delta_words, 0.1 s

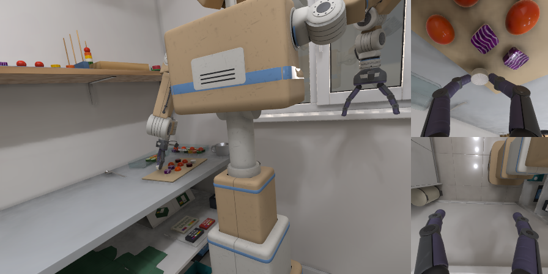R 569 119 775, 0 100 0, -81 0 58, 126, tips 0 -74 146, 0 74 147. L -295 341 1146, -31 95 -7, 38 5 -92, 30, tips 0 24 146, 0 -23 146. Base. Camera 381, -2 18 98, 99 12 0

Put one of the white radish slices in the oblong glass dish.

R near 1 L left 18 up 29 away 25 ccw 1 close 15t500496498i500506498 B500500500
